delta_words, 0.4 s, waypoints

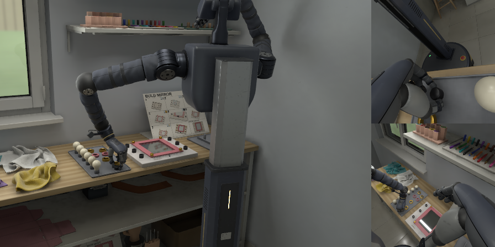R 102 44 1817, -26 87 -42, -85 0 52, 96, tips 15 -12 123, 21 106 124, 4 106 125, -13 107 122, -28 104 102. L -299 722 1658, 0 100 0, -90 0 44, 13, tips 15 -26 124, 15 -65 126, 6 -43 74, -9 -40 66, -22 -39 59. Base. Camera 1503, 1 28 96, 100 -5 0

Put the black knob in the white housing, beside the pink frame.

R right 0t500500500 L up 1 tipaway 0 close 13t501488497i502514496m500500497r500500497l501500498 B500500500
